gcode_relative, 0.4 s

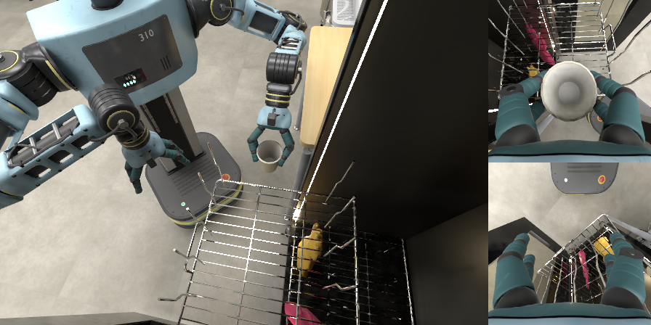R 316 -97 240, 0 0 -100, 0 100 0, 112, tips 19 -66 131, 19 66 131, -19 66 131, -19 -66 131. L 432 157 209, 44 -48 -76, -74 -67 0, 48, tips 19 31 131, 19 -33 131, -19 -33 131, -19 33 131. Camera 696 -61 771, -44 24 -86, 56 83 -6

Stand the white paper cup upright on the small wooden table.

T1 G91 G1 X0.0 Y0.5 Z0.1
T2 G91 G1 X-29.6 Y83.4 Z4.1 A0.1 B-0.4 C-4.0 S33.7
